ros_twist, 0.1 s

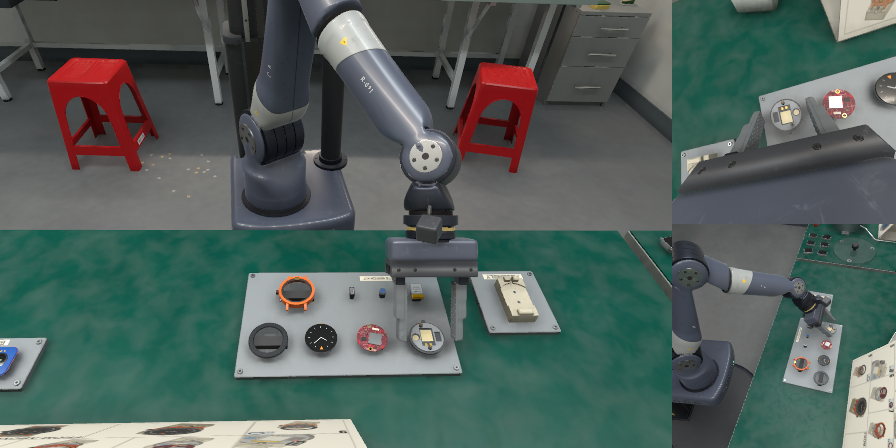R 578 164 34, 65 -10 -75, -15 -99 0, 62. Camera 861 -35 513, -71 16 -68, 19 98 4

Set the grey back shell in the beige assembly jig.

twist: {linear: {x: -0.002, y: -0.001, z: -0.011}, angular: {x: 0.00, y: 0.00, z: 0.00}}
gripper: {position: 0.062}
